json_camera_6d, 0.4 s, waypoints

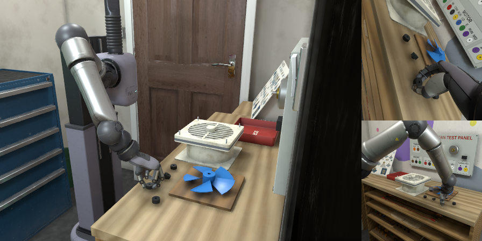R -92 188 825, 0 95 32, 99 -4 11, 15, tips 13 25 104, 19 52 104, 5 53 105, -8 36 47. Base. Camera 463, 0 -94 -33
{"arm": {"position": [-0.092, 0.188, 0.825], "rotation": [-0.117, -0.322, 0.939, 0.993, -0.036, 0.111], "gripper": 0.015, "thumb": [0.013, 0.025, 0.104], "index": [0.019, 0.052, 0.104], "middle": [0.005, 0.053, 0.105], "ring": [-0.008, 0.036, 0.047]}, "base": [0.000, 0.000, 0.000]}

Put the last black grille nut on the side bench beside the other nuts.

{"arm": {"position": [-0.092, 0.184, 0.824], "rotation": [-0.111, -0.323, 0.940, 0.994, -0.035, 0.106], "gripper": 0.018, "thumb": [0.013, 0.023, 0.104], "index": [0.019, 0.055, 0.104], "middle": [0.005, 0.056, 0.105], "ring": [-0.008, 0.036, 0.047]}, "base": [0.000, 0.000, 0.000]}
